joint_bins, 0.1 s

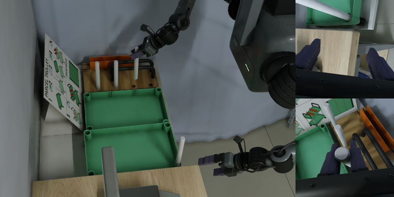R joints 35 85 -95 122 22 -49 -90, 393 -439 227, 69 -23 -69, -32 -95 0, 23. L joints -65 -1 11 130 -34 -16 99, 191 189 186, 66 -36 -66, -69 8 -72, 94. Torso joints 588. Base. Camera 647 996 1519, -16 -66 -74, -98 17 6

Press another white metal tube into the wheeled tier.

126 128 127 138 135 127 113 0 128 128 128 128 128 128 128 255 128 128 128 128
